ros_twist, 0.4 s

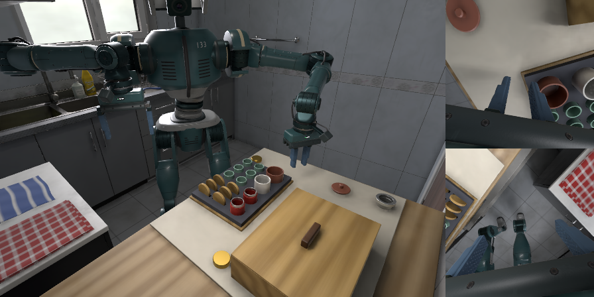R 367 -200 246, 0 0 -100, -1 -100 0, 110. L 437 320 96, 0 0 -100, 6 -100 0, 31. Base. Camera 1050 -77 534, -86 19 -48, 23 97 -3

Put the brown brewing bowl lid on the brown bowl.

right_twist: {linear: {x: 0.000, y: 0.000, z: 0.000}, angular: {x: 0.00, y: 0.00, z: 0.00}}
right_gripper: {position: 0.110}
left_twist: {linear: {x: 0.108, y: 0.192, z: -0.032}, angular: {x: -0.01, y: 0.02, z: 0.81}}
left_gripper: {position: 0.031}
cmd_vel: {linear: {x: 0.000, y: 0.000}, angular: {z: 0.000}}
